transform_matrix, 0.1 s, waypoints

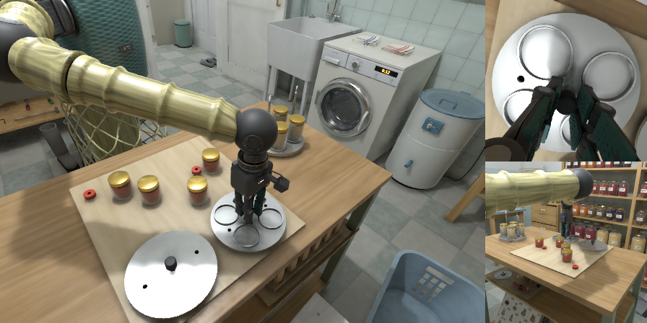R 964 -267 57, 0 0 -100, -20 -98 0, 21. Base. Camera 1171 -624 565, -41 64 -65, 82 57 3
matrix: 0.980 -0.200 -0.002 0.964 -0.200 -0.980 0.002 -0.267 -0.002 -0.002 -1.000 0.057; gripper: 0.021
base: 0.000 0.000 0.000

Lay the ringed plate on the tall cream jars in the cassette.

matrix: 0.982 -0.187 0.004 0.963 -0.187 -0.982 0.005 -0.266 0.003 -0.005 -1.000 0.105; gripper: 0.014
base: 0.000 0.000 0.001
